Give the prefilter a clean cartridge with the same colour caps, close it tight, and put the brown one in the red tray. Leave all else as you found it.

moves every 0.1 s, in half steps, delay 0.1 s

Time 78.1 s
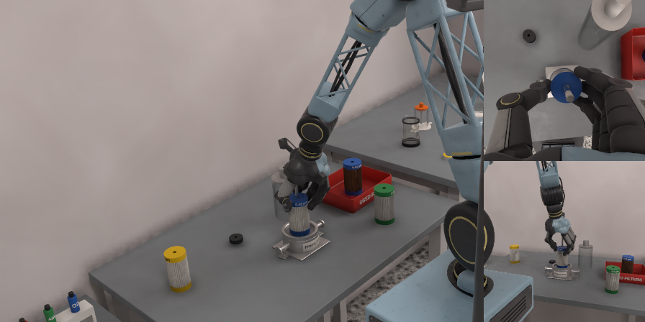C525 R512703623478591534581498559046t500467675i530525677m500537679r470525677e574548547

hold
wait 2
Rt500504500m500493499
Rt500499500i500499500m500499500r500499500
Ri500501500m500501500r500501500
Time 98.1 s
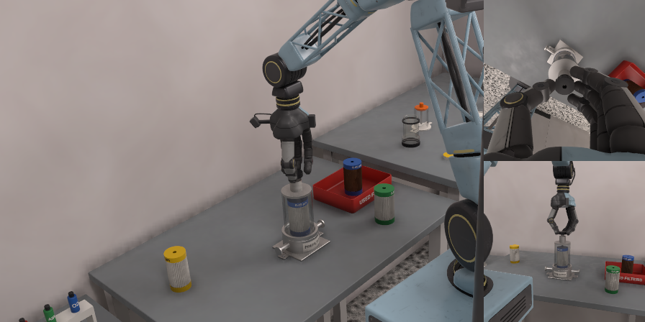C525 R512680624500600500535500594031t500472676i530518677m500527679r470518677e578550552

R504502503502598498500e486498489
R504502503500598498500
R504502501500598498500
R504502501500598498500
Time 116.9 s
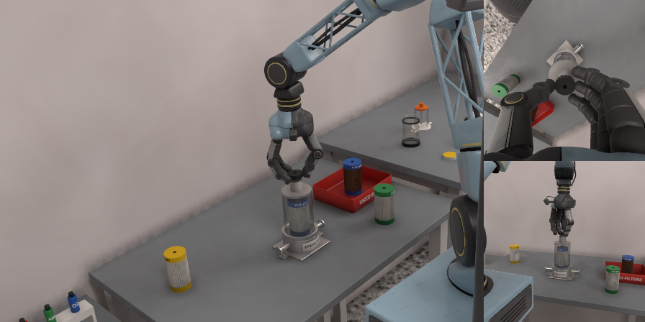C525 R512681624500600500401500515034t500472676i530522677m500529679r470520677e591554564

R498500500502598498500t500510497i500498499m500489497e476492479
R498498500500600498500
R500498500500600500500
R500498500500598498500
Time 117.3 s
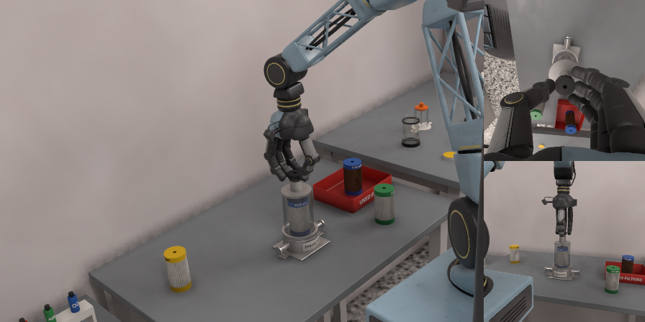C525 R512681624500600500433500574033t500472676i530520676m500529679r470520677e586552559

R500498500502598498500
R500500502500598498500
R500498502500596498500
R500498502500594500500e486498489
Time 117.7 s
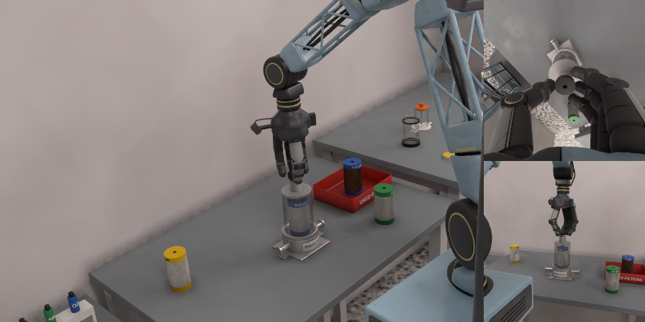C525 R512681623500600500495500600033t500472676i530520676m500529678r470520677e581551555

R500498502502594500500
R502498500502596498500
R502498500500596498500
R502498502500594498500
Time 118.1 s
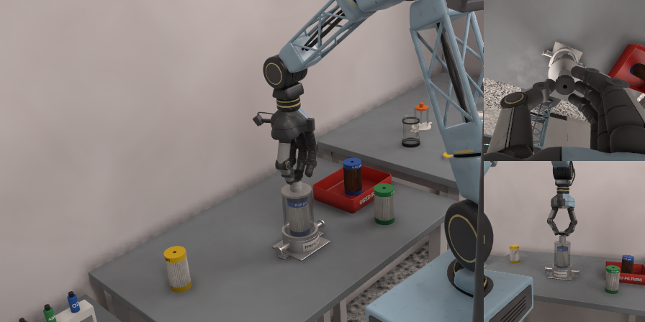C525 R512681623500600500557500582033t500472676i530520676m500529679r470520677e577550552

R502498500500594498500
R502498500500594498500
R502498500502596500500e490498490
R504498501502596500500
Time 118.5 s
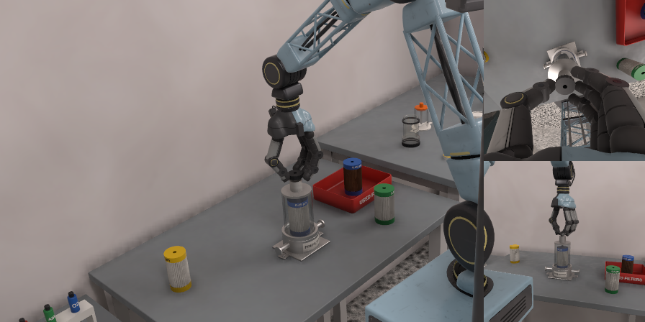C525 R512681624500600500595500530033t500472676i530520676m500529679r470520677e573550550

R504498501502594498500
R502498500500594498500
R502498498500594498500
R502498498500594498500
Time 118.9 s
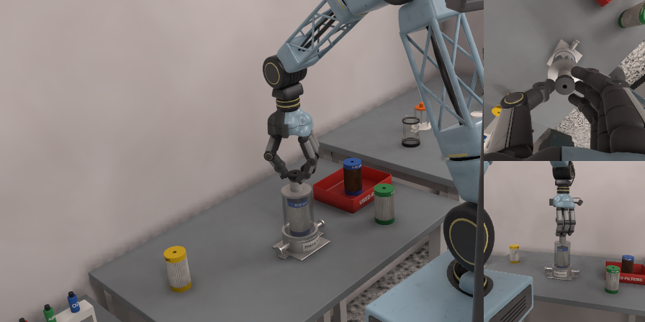C525 R512681624500600500594500465033t500472676i530520676m500528679r470520677e571549547

R502498498500572498500
R502498498500538500500
R502498498500510500500
hold
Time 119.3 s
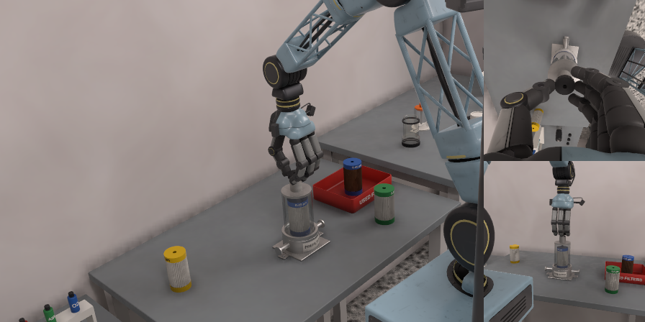C525 R512681624500600500571500430033t500472676i530520676m500528679r470520677e568549545

hold
Rt500507498m500493498
Rt500502500m500498500
R502500498500496500500t500499500i500501500m500501500
R502500498500490500500r500501500
R502502498500462500500t500499500i500502500m500501500r500502500
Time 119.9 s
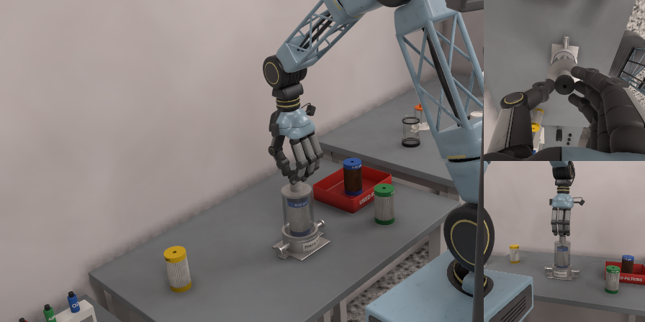C525 R512681624500600500572500430035t500470677i530520676m500529679r470520677e568549545

R502502498498430500500i500502500m500501500e518500514
R500500498498410500500t500497499i500504500m500504500r500504500
R500500500498406502500t500493499i500509501m500507500r500510501
R500500500500406502500t500492499i500510501m500505499r500511501
